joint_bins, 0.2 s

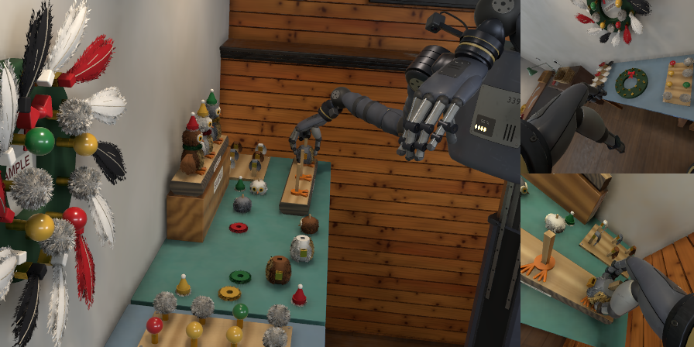R joints -40 27 94 68 64 -68 -47, -42 -773 81, 0 -1 -100, 68 -73 1, 50, tips 15 12 124, 25 77 126, 6 77 126, -10 43 56, -22 42 51. L joints 103 37 -70 102 72 -98 60, 554 133 482, 0 0 -100, -100 0 0, 96, tips 15 12 123, 21 -106 124, 4 -106 125, -13 -107 122, -28 -104 102. Torso joints 786. Base. Camera 1332 672 775, -59 -72 -37, -79 62 5

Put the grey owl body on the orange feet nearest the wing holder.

128 128 128 127 128 128 128 152 128 125 128 128 132 128 128 132 128 128 128 129 128 128 128 128 127 128 128 128 128 128 255 128 128 128 128 128 128 128 128 128 128 128 128 128 128 128 128 128 128 128
